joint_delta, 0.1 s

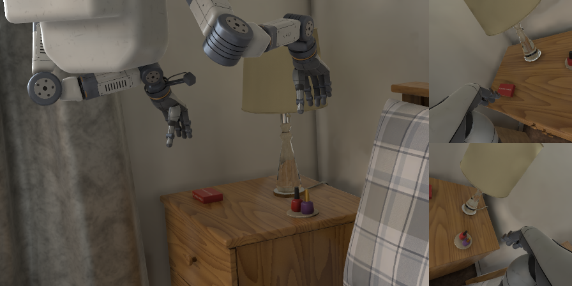R joints -49 29 44 126 58 -58 -15, 250 -384 329, 0 0 -100, 100 0 0, 96, tips 15 -12 123, 21 106 124, 4 106 125, -13 107 122, -28 104 102. L joints -15 6 -53 113 -38 -76 53, 265 -23 241, 0 0 -100, -100 0 0, 96, tips 15 12 123, 21 -106 124, 4 -106 125, -13 -107 122, -28 -104 102. Torso joints 754. Camera -1436 -845 595, 90 38 -19, 38 -92 -7

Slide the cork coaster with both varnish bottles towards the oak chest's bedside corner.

hold
